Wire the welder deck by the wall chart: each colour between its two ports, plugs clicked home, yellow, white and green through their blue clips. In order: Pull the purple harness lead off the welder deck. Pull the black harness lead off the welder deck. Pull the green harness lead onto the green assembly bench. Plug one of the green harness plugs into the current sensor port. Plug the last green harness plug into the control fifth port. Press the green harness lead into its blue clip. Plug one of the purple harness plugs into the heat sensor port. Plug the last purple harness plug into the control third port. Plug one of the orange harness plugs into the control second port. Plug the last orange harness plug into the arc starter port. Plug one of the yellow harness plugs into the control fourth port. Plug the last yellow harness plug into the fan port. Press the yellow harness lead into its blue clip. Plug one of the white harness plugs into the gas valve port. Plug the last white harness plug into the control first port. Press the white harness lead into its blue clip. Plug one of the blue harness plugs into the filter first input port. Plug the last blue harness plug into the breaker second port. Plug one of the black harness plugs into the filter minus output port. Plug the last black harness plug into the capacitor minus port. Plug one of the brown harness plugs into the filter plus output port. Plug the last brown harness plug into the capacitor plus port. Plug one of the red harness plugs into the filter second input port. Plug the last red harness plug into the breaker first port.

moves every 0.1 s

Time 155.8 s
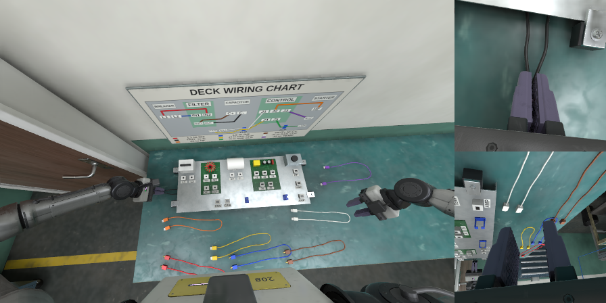C569 R617655248456587477547500412028e650549212 L422686271552586500501500400003e355587233 E496569

L502512500500500489500
L501509500501500491500
L500505501
hold
hold
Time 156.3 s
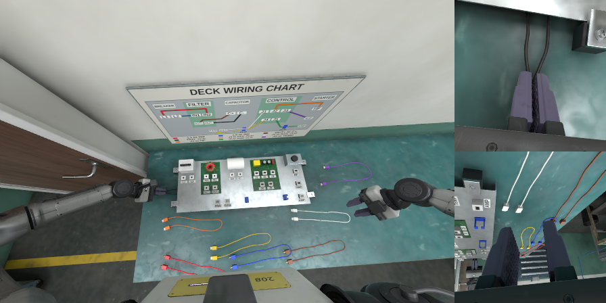C569 R617655248456587477547500412028e650549212 L422689271560580501501500400003e355591232 E496569

hold
hold
hold
hold
hold
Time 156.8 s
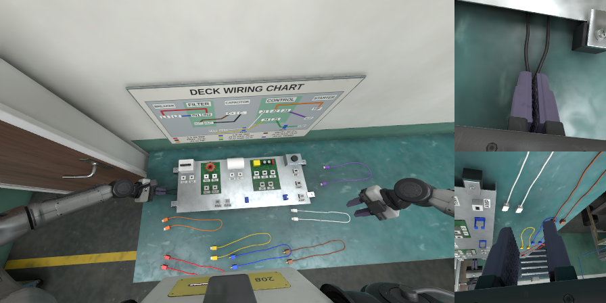C569 R617655248456587477547500412028e650549212 L422689271560580501501500400003e355591232 E496569

hold
hold
hold
hold
hold
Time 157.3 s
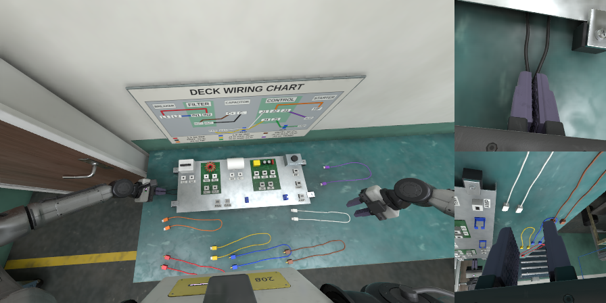C569 R617655248456587477547500412028e650549212 L422689271560580501501500400003e355591232 E496569

hold
hold
hold
hold
L500501501500500500533
